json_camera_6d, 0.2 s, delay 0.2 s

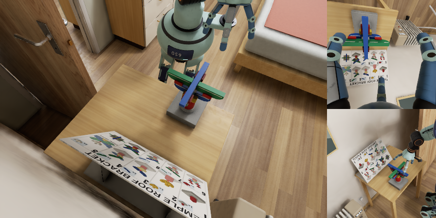R 195 -224 550, 1 76 65, 63 50 -59, 142, tips 0 -82 146, 71 41 147, -71 41 147. Camera 709, 5 -50 -87
{"arm": {"position": [0.195, -0.224, 0.550], "rotation": [0.775, -0.416, 0.476, 0.632, 0.500, -0.592], "gripper": 0.142, "thumb": [0.000, -0.082, 0.146], "index": [0.071, 0.041, 0.147], "middle": [-0.071, 0.041, 0.147]}}

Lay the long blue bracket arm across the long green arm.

{"done": true}
